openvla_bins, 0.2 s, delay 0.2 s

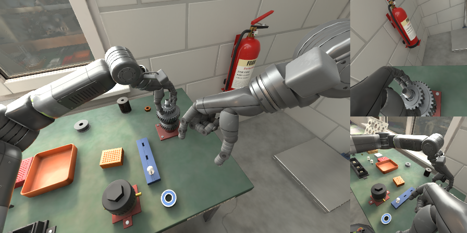R 50 58 285, -25 87 43, -74 -46 50, 50, tips 15 2 124, 15 91 125, 6 43 74, -10 40 66, -21 39 60. L -29 -39 528, 15 75 64, -54 61 -58, 52, tips 16 -12 125, 23 -80 126, 6 -79 125, -10 -43 56, -22 -41 51. Base. Head 10 32. Camera 477, -4 -71 -71

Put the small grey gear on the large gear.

128 128 128 128 128 128 134 128 128 128 128 128 128 128 128 128 128 128 128 128 128 128 128 128 129 128 128 128 164 128 132 128 128 124 128 128 124 128 128 129 129 128 129 129 128 128 128 128 128
